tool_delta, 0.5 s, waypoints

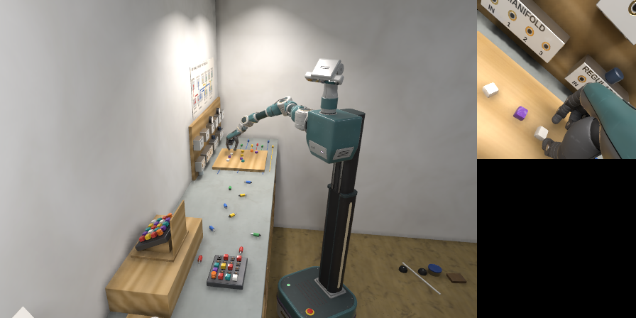R -49 796 2098, -1 100 0, -100 -1 5, 13, tips 15 27 124, 15 66 126, 7 43 74, -10 41 65, -22 39 59. Base. Camera 866, 0 39 92, 100 0 0

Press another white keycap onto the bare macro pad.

R501505535497500503504t500497500i500502500m500500501r500500500l500500500
